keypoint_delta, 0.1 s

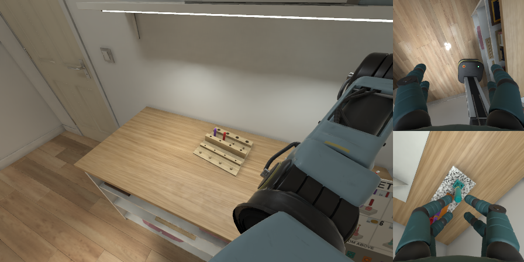R 566 479 414, 0 100 0, -25 0 97, 21, tips 18 -19 131, 19 19 131, -19 18 131, -19 -19 131. L -477 294 81, 0 100 0, 70 0 72, 112, tips 19 66 131, 19 -66 131, -19 -66 131, -19 66 131. Base. Head -46 41. Camera 634, 0 66 75, 100 0 0

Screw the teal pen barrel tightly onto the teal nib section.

R494498509525501511475501490t500500500i500500500m500500500r500500500 L500500500 B500500500 E500500
